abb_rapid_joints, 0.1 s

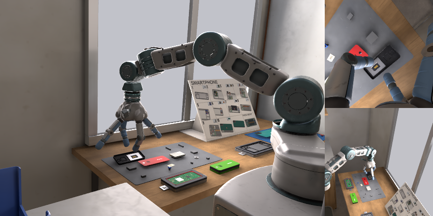R joints 52 -75 57 57 -1 66 24, 636 69 820, -1 0 -100, 100 -1 -1, 38, tips 0 -28 157, 124 0 138, 0 28 158, -124 0 138. Torso joints 544. Camera -175 596 1162, 76 -62 -21, -62 -78 5
MoveAbsJ [51.9,-74.5,57.3,57.2,-0.6,65.8,23.7], vmax, fine, tool0;
g_MoveTo 37.6;
Set_thumb [0.0,-28.3,157.2];
Set_index [123.8,0.0,138.0];
Set_middle [0.0,28.4,157.6];
Set_ring [-123.7,0.0,138.2];
Set_torso [544.2];

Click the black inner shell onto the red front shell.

MoveAbsJ [54.7,-78.4,56.5,59.3,1.7,62.0,22.7], vmax, fine, tool0;
g_MoveTo 37.2;
Set_index [123.1,0.0,138.7];
Set_middle [0.0,28.5,157.6];
Set_ring [-123.3,0.0,138.6];
